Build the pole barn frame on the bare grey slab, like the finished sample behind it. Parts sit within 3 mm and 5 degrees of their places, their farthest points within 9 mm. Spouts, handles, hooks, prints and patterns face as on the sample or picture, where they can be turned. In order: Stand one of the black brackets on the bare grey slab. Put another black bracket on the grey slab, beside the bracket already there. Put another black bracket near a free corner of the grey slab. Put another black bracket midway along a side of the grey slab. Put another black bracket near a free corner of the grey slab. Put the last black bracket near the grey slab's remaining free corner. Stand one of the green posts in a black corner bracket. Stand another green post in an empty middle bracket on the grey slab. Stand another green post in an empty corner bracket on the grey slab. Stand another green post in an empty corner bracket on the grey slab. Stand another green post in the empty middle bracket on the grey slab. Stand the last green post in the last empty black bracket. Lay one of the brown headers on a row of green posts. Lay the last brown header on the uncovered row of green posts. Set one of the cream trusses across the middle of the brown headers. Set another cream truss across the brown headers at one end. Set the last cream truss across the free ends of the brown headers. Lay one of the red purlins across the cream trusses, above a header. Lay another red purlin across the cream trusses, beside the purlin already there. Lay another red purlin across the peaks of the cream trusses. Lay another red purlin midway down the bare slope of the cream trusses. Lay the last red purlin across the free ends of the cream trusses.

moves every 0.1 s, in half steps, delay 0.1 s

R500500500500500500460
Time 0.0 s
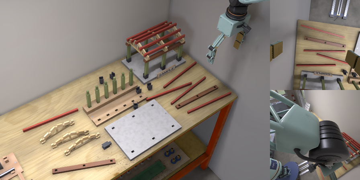C549 R615771550500600500420500440176e632624452

R495498494500500500460
R485498484500500500460
R465496463500500500460
R448494442500500500460
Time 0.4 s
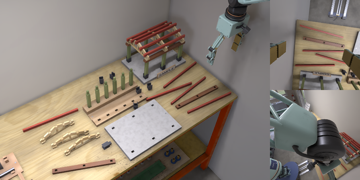C549 R612771547500600500420500440148e631623449

R435490426500500500460
R428490418500500500460
R426490414497500500460
R425490416497500500460
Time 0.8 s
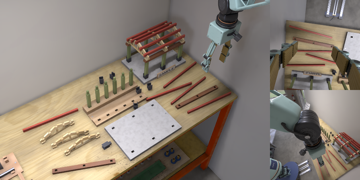C549 R597769530500600501420501441090e624616437

R427492417497498500460
R427492417496498502462
R427490417496500502500
R427490417
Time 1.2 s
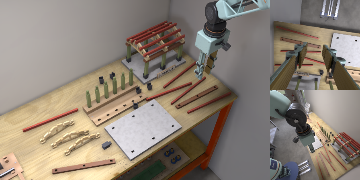C549 R582767513501600501420501440038e618610426

R426490414
R425492416
R425492416
R424492418
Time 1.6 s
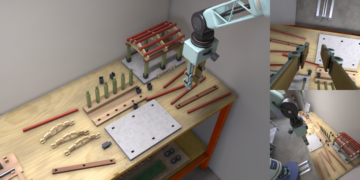C549 R566766495501600502420502440038e612607415

R427490417
R427492417
R425490416
R427490417
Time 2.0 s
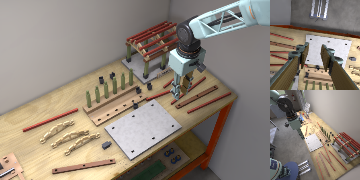C549 R551764478501600502420502440038e607604405

R434492425
R443494436
R457496454
R472496470
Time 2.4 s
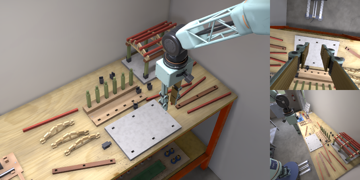C549 R539762464501600501420502440038e603603398

R485498487
hold
hold
R500500500
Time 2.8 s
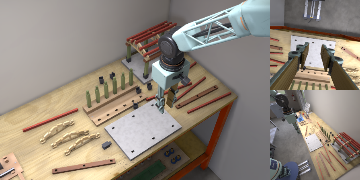C549 R537762462500600500420500440038e602603398

hold
hold
B501500500
B510500500
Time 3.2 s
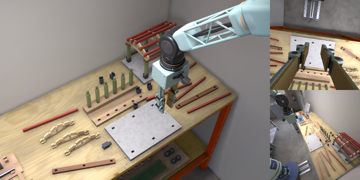C549 R537762462500600500420500440038e602603398

B524500500
B539500500
B549500500
B552500500
